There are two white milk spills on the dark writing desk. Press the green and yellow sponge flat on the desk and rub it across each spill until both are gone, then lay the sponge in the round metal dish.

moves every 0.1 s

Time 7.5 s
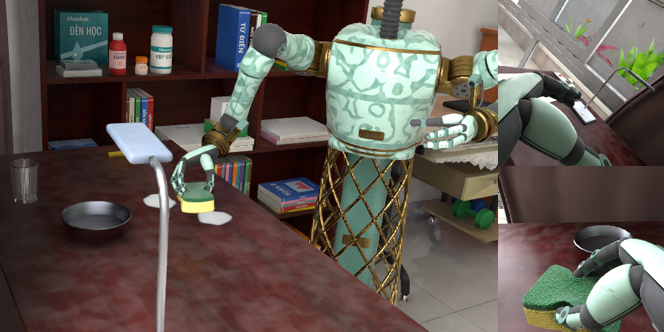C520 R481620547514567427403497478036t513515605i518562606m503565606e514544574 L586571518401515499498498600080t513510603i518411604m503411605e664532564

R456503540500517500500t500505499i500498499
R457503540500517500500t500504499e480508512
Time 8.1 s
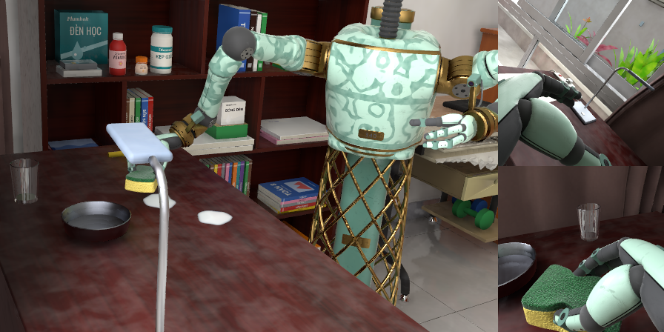C520 R451622571487567427401497515038t512514605i518564605m503566606e499549585 L586571518401515499498498600080t513510603i518411604m503411605e664532564

R477500522501510501500t501514498i500493499
R487500513500506501500t501511498
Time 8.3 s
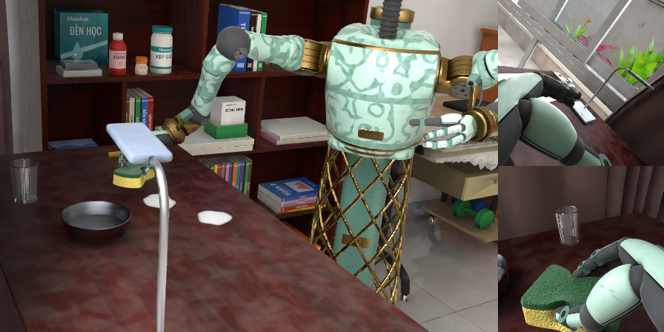C520 R445622577481567428403497523034t513516605i518561605m503565606e497549587 L585571518401515499498498600080t513510603i518411604m503411605e664532564

Rt500508499i500497499m500496499
R500499501500501500500t500505499i500498500
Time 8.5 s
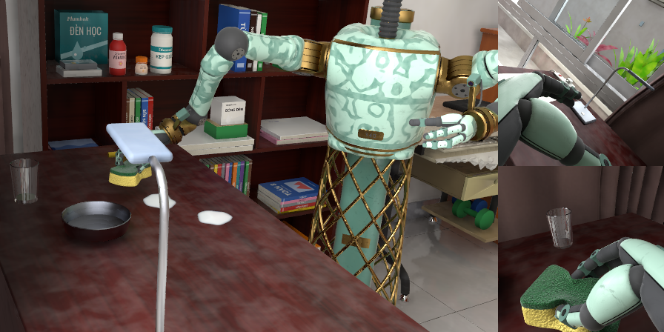C520 R444622578479567429403497525032t513518604i518561605m503564606e496549588 L586571518401515499498498600080t513510603i518411604m503411605e664532564

Rt500504500i500499500
Rt500503499i500499500m500497499
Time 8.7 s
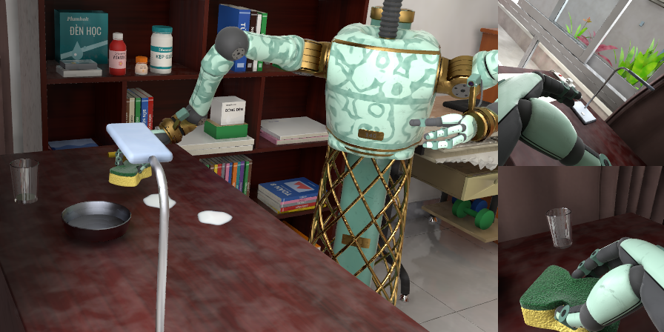C520 R444622578479567429403497526034t513516605i518562605m503565606e496549588 L586571518401515499498498600080t513510603i518411604m503411605e664532564

Rt500504500i500499500
Rt500504500
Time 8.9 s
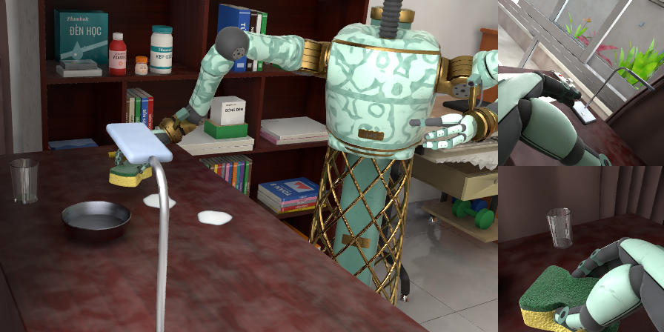C520 R444622578479567429403497526037t513514605i518563605m503565606e496549588 L586571518401515499498498600080t513510603i518411604m503411605e664532564

R502500500i500499500
hold
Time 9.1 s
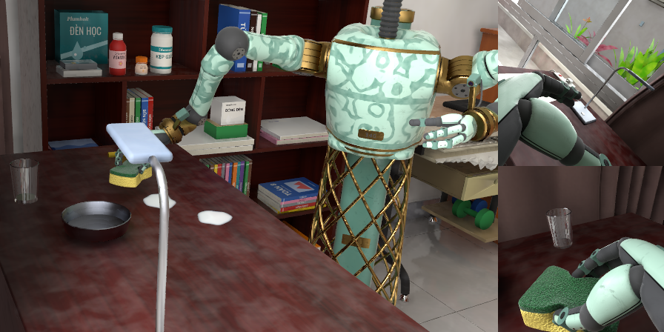C520 R444622578479567429403497526038t513513605i518563606m503565606e496549588 L586571518401515499498498600080t513510603i518411604m503411605e664532564

R502499500
Rt500506499
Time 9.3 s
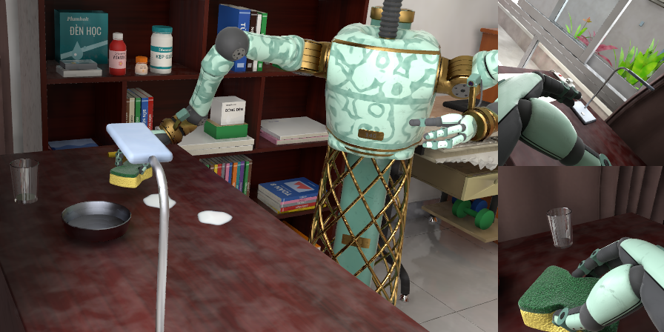C520 R444622577479567429403497526039t513513605i518563606m503565606e496549587 L586571518401515499498498600080t513510603i518411604m503411605e664532564

hold
R501501501
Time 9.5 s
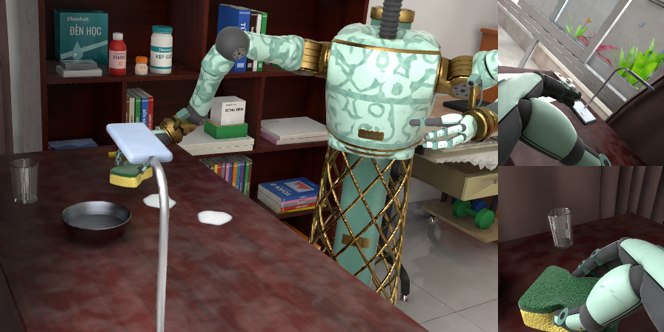C520 R444622577479567429403497526039t513513605i518563606m503565606e496549587 L586571518401515499498498600080t513510603i518411604m503411605e664532564

R500506502t500507499i500497499
R499513503500501500500t500510499i500496499m501496499
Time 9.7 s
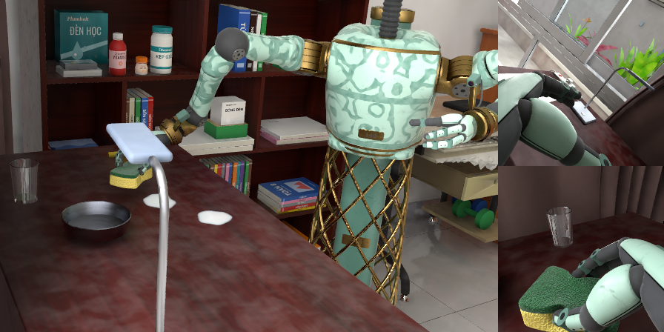C520 R444624578479567429403497526039t513513605i518563606m503565606e496550588 L586571518401515499498498600080t513510603i518411604m503411605e664532564

R498520505500502501500t500511499i500495499m501495499e497522500
R497525506500502501500e498526499
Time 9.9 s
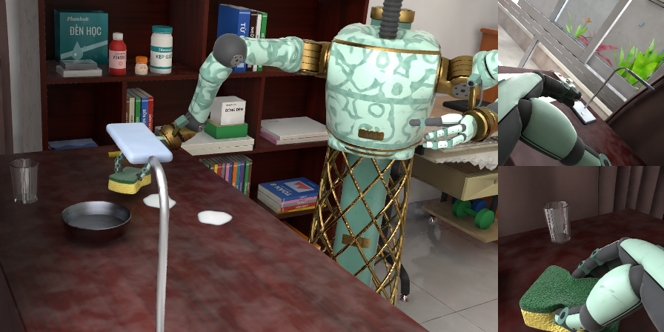C520 R443628578478567429404496527037t513515605i518562605m504565606e495555588 L586571518401515499498498600080t513510603i518411604m503411605e664532564

R498523504
R503518501t500507499i500498500m500496499
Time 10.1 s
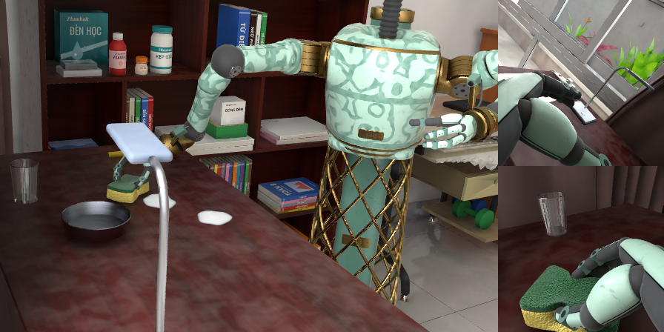C520 R442633579477567429404496528035t513516605i518562605m504565606e494560588 L586571518401515499498498600080t513510603i518411604m503411605e664532564

R516510494t500505499
R529505486i500498500m499497500
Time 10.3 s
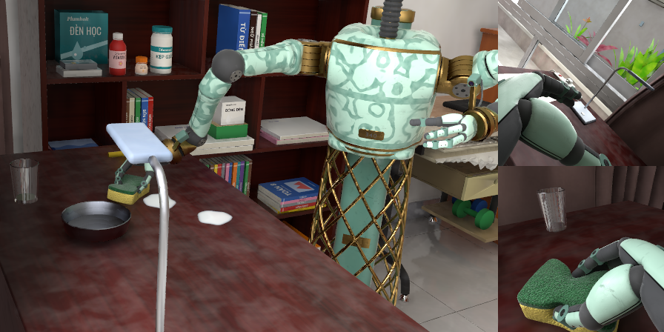C520 R445635578476567429404496528036t514516605i518564606m504566605e495562587 L586570518401515499498498600080t513510603i518411604m503411605e664532564

R537503480500500499500t498503500
R541503478t499504500
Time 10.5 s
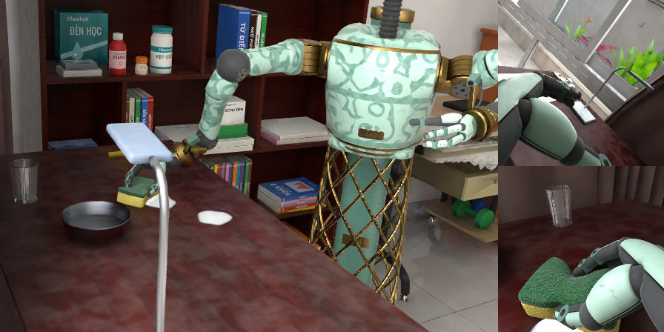C520 R452635575476566429404496529037t514516605i518565606m504567606e498561584 L586570518401515499498498600080t513510603i518411604m503411605e664532564

R542503477t499505499m499494499e522498479
R542502477t499506499i499494499 L501500500
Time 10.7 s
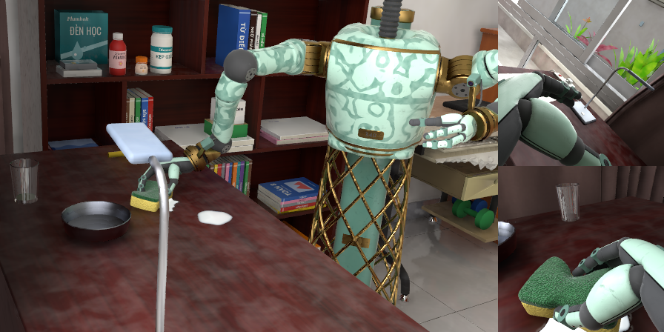C520 R460635570476566429404495529038t514516605i518566606m504568606e503560579 L586571518401515499498498600080t513510603i518411604m503411605e664532563

R542502478
R542502478t499507499i499493499m499493499
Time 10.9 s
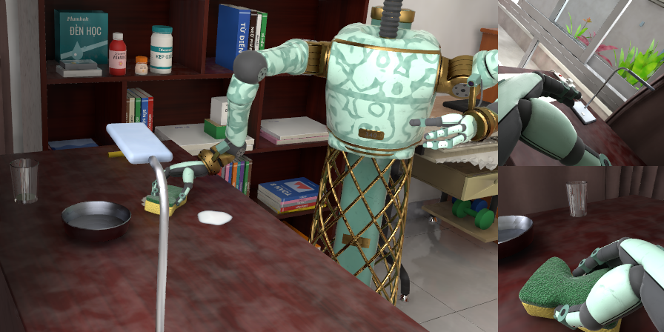C520 R469635566476567429404495529037t514517605i518565605m504568606e508559576 L586571518401515498498498600080t513510603i518411604m503411605e664532563

R541502478t499508499i500493499m500492499
R541502478
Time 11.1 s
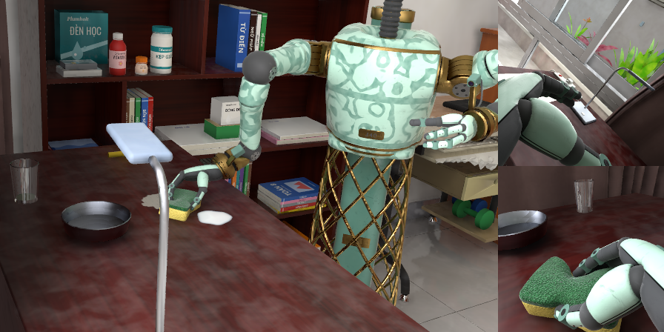C520 R478635562476567430404495529036t514518605i518565605m504567606e513559573 L586571518401515498498498600080t513510603i518411604m503411605e664532563

R542502478 L501500501
R542502478t499505499m499493499e528498488 L501500501
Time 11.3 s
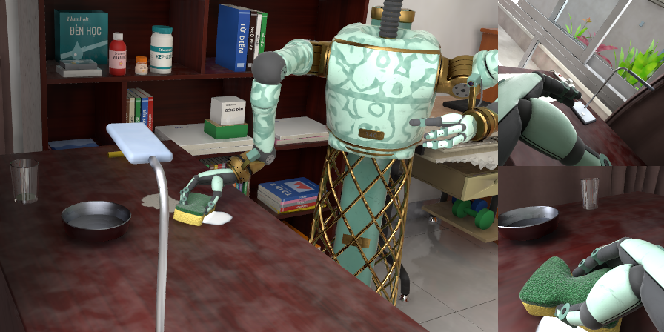C520 R486635557475567429404495529035t514519605i518565605m505567606e518558570 L586571518401515499498498600080t513510603i518411604m503411605e664532563

R541502478t499503499i499495499m499494499
R541502480t499502500i499495500
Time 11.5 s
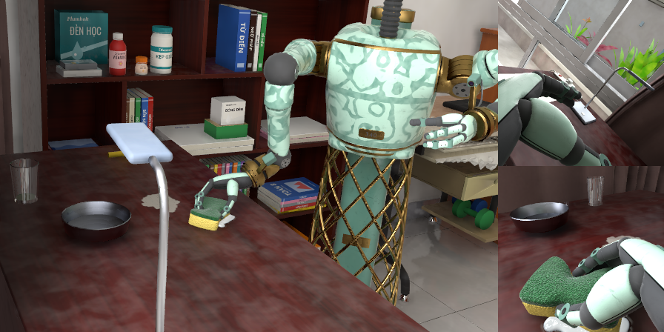C520 R495635553476567430404495529035t514518604i518565605m504567605e524558568 L586570518401515499498498600080t513510603i518411604m503411605e664532563

R540502489i499496500
R535502500t499505499i500494499
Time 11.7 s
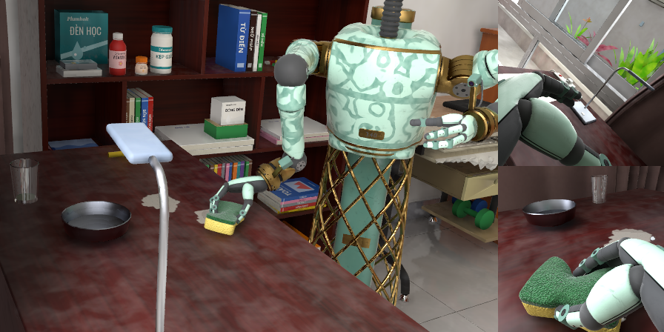C520 R503635550476567429404495529037t514517605i518566606m504567605e529558567 L586571518401515499498498600080t513510603i518411604m503411605e664532563

R519502515i500493499m499493499
R500502527
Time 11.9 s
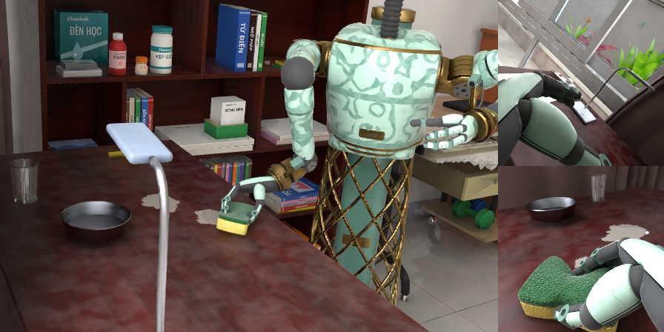C520 R508636553476566429404496528037t514517605i518565605m504567605e531559567 L586571517401515499498498600080t513510603i518411604m503411605e664531564

R481502530t499507499
R467502527t498509498i499494499
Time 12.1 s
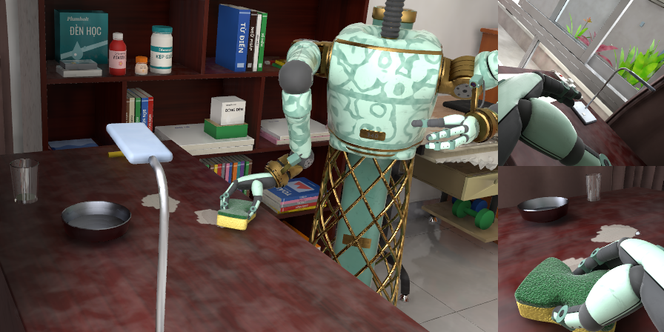C520 R505636558477567429404496528037t515515605i518563605m504564605e529561567 L587571517401514498498498600080t513510603i518411604m503411605e664531564

R459502526t498510499
R457501525
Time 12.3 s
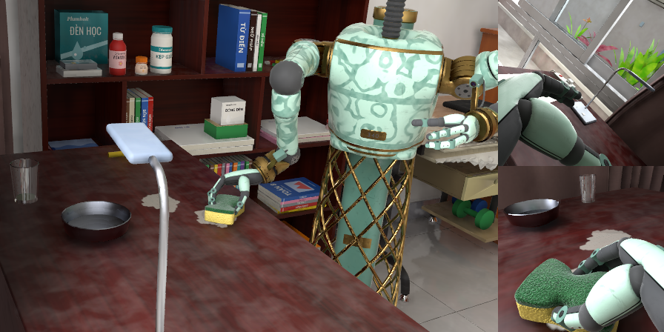C520 R497636563477566429404496528036t515514605i518562605m504563605e523562568 L587571518401514499498498600080t513510603i518411604m503411605e664531564

R458501523t498510499
R459501522i500496500
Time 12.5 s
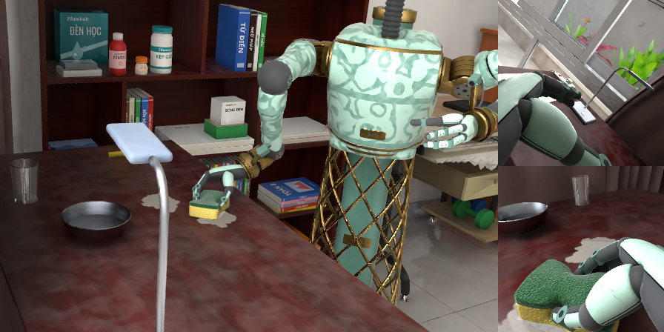C520 R488636568477567429404497528036t515514605i517562605m504563605e518563571 L586570518401515499498498600080t513510603i518411604m503411605e663531563

R460501522t498510499e481505510 L500500501
R460501522t498509499i500497500m500498500
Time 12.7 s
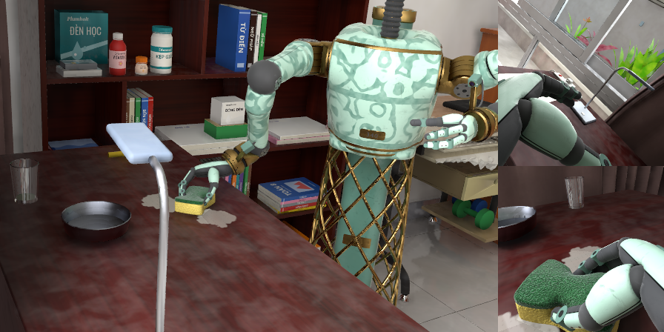C520 R479636572477567429404497528036t516514605i518562605m504563605e513564573 L586571518401515499498498600080t513510603i518411604m503411605e664531564

R459501522
R459501523t497508499i500498500
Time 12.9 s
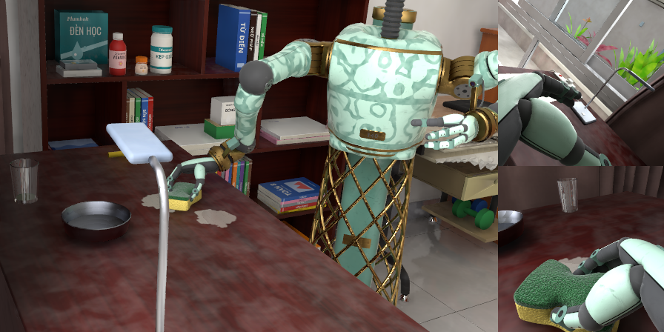C520 R471636576477566429404497528037t516513605i518562605m504563605e508565576 L586571518401514499498498600080t513510603i518411604m503411605e664531564

R459501523m500499500
R459501523t497507499
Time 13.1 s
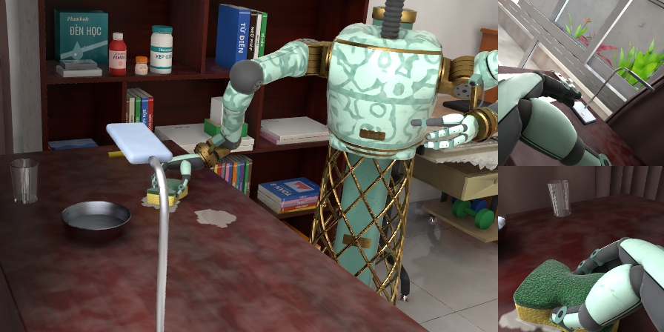C520 R462636580477566429404497528038t516513605i518563606m504563605e503565580 L586571518401515499498498600080t513510603i518411604m503411605e664531564

R461501522
R465499520t497509499e487503514
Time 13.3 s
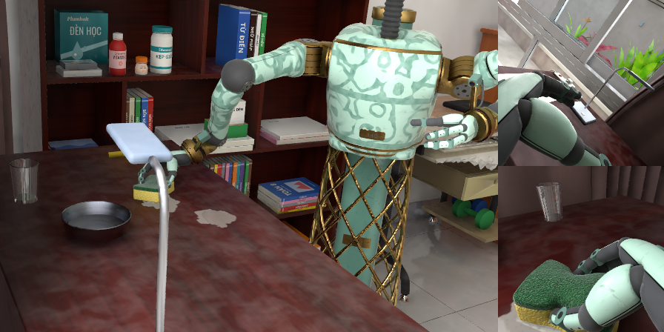C520 R454636585477566429404497528039t516512605i518563606m504563605e499566584 L586571518401515499498498600080t513510603i518411604m503411605e664531564

R477489512t498511499i500496499m500498500e495493504
R490478502t498512498i500495499m500497499
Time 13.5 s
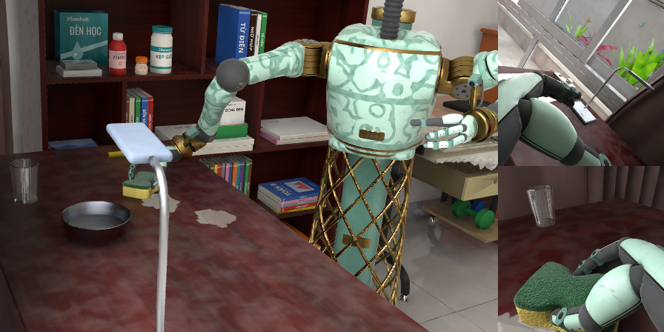C520 R448634587477567429404497528038t514513605i518563606m504564606e497566586 L586571518401515499498498600080t513510603i518411604m503411605e664532564

R497470492m500496499
R498468487t500509499i500497500m500496499
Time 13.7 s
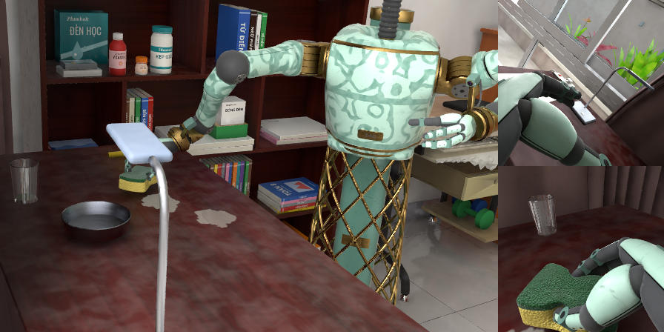C520 R447628586477567429404497528035t513515604i518562605m504564606e498560584 L585570518401515499498498600080t513510603i518411604m503411605e664532564

R499473488t500507500
R500481492t500505500i500498500m500497500 L502500501
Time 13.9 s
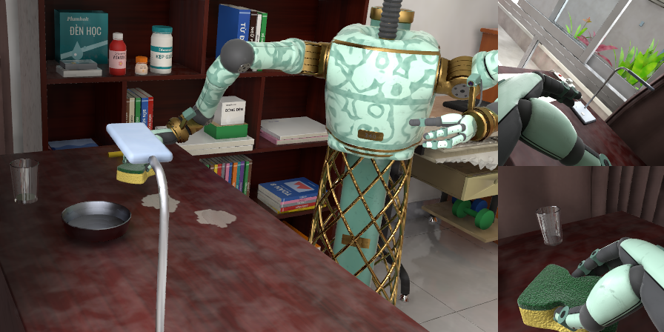C520 R447622583477567429404497528036t513515605i518562606m504564606e500554583 L586571518401515499498498600080t513510603i518411604m503411605e664532564

R500491497
Rt500505499i500499499m500497499
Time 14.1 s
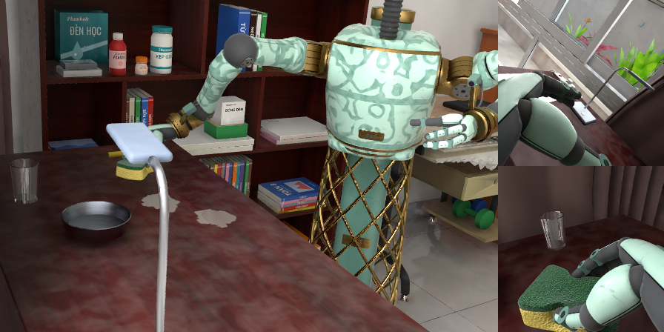C520 R447619582477567429404497528037t513514605i518562606m503565606e501552582 L586571518401515498498498600080t513510603i518411604m503411605e664532564

hold
Rt500505499i500499500
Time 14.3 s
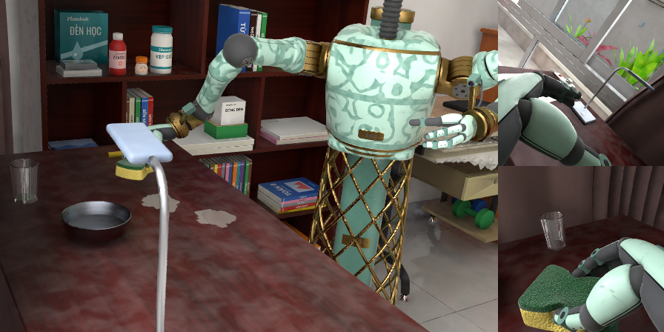C520 R447620582477567429404497528038t513514605i518563605m503565606e501552582 L586570518401515499498498600080t513510603i518411604m503411605e664532564

Ri500498500
Rt500510499i500495500m500495499 L502500501
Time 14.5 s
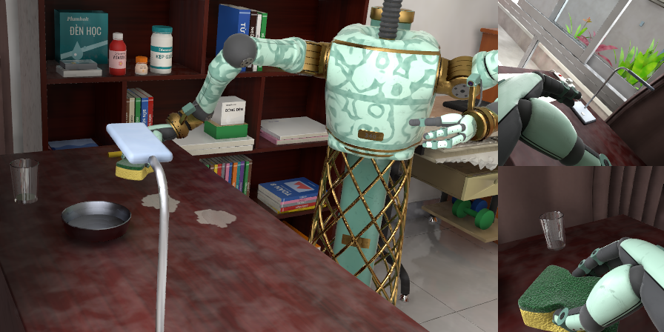C520 R447620582477567429404497528039t513513605i518564605m503565606e501552582 L585570518401515499498498600080t513510603i518411604m503411605e664532564

Rt500512498i499493499m500494499
R500498495t500513498
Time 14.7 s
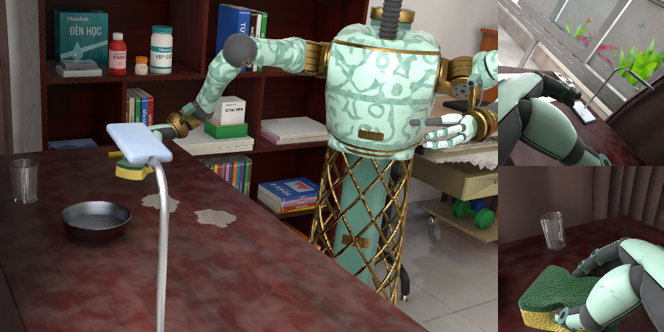C520 R447620582477567429404497528036t513515605i518562605m503565606e501552582 L586571518401515499498498600080t513510603i518411604m503411605e664532564

R497497486500498500500t500510499i500496499m500495499
R494495472500496500500t500507499i500498499m500496499e510497491
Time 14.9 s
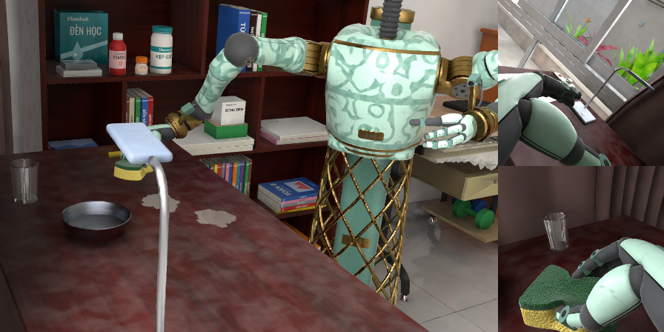C520 R446619579478567429404497527033t513517604i517561605m503564606e501551582 L586570518401515499498498600080t513510603i518411604m503411605e664532564

R491494458500495500500t500505500i500499500m500497499
R489494448500493501500t500504499i500499500
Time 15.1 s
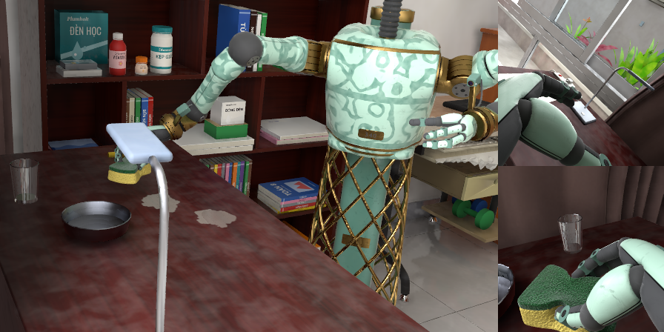C520 R444618569481567428403497523034t513516605i518562605m503565606e504550579 L586571518401515499498498600080t513510603i518411604m503411605e664531564

R487494444500493501500i500499500
R487495443500493500500t500504499e504505496
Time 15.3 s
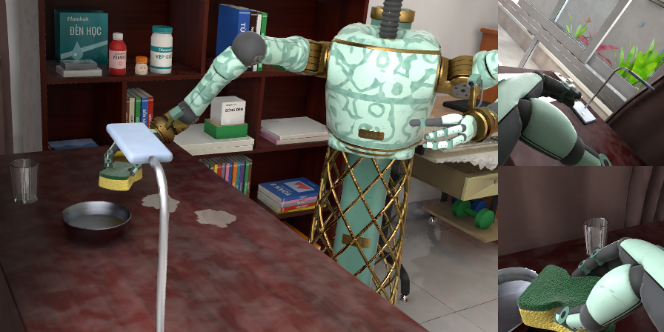C520 R441617557484567427402496518037t512515605i518563605m503565606e506550578 L586571518401515499498498600080t513510603i518411604m503411605e664531564

R488497445500493500500e499513498
R490498454500494500500e497515500
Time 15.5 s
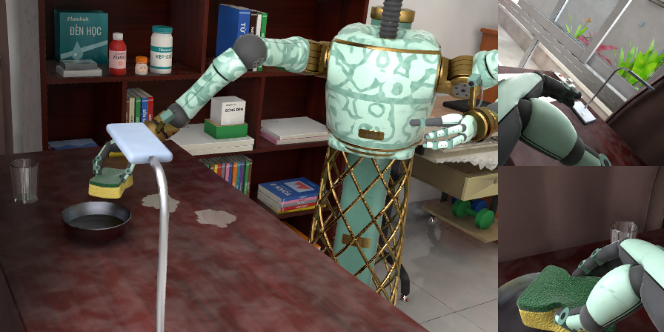C520 R439616544488567427401496513038t512514605i518563605m503565606e506552578 L586571518401515499498498600080t513510603i518411604m503411605e664531564

R493499467499496500500t501508499i500497499
R496499482499497501500t501509499i500496499
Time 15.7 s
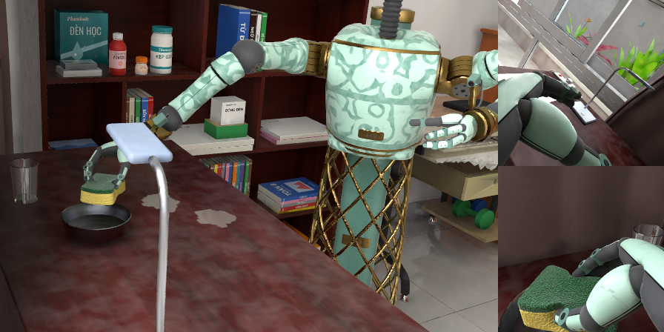C520 R437616536491567426400497509038t512514604i518563605m503565606e505554578 L586571518401515499498498600080t513510603i518411604m503411605e664531564

R499499494m500495499
Rt500510499i500496500
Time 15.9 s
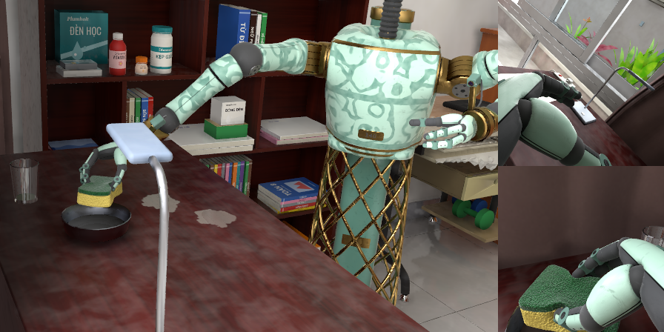C520 R437616534492567426400496508036t513515605i518562605m503565606e504555579 L586571518401515499498498600080t513510603i518411604m503411605e664531564

hold
Rt500508499
